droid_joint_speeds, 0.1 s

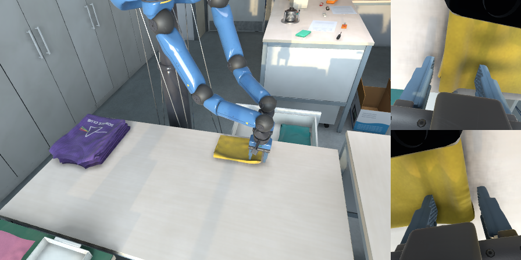R joints 0 27 63 3 -95 -110, 576 -202 824, -9 5 -99, 94 35 -7, 56. L joints -32 34 50 6 -84 -38, 537 -96 824, -4 -9 -99, -93 -35 7, 56. Torso joints 726. Base. Camera 940 -1015 1713, -52 58 -63, 78 62 -8

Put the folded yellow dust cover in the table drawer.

[0.00, -0.01, -0.02, 0.00, 0.04, 0.00, 0.41, -0.01, 0.03, -0.10, 0.00, 0.07, 0.00, 0.40, 0.000, 0.000, 0.000, 0.00]
